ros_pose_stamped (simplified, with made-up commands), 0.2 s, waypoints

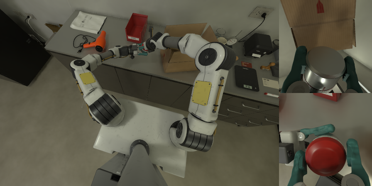R 571 133 1049, 48 42 -77, 63 -78 -3, 72. L 581 138 1019, 41 -91 -3, 85 37 38, 64. Camera 0 17 1609, 37 10 -92, 27 -96 0
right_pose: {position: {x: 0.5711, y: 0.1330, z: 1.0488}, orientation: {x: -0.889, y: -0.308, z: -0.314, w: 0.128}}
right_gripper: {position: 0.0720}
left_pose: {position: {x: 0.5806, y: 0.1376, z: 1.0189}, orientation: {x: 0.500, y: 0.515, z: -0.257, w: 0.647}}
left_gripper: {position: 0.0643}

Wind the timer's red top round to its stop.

right_pose: {position: {x: 0.5693, y: 0.1326, z: 1.0488}, orientation: {x: -0.912, y: -0.318, z: -0.237, w: 0.105}}
left_pose: {position: {x: 0.5804, y: 0.1379, z: 1.0192}, orientation: {x: 0.501, y: 0.514, z: -0.257, w: 0.647}}
left_gripper: {position: 0.0544}
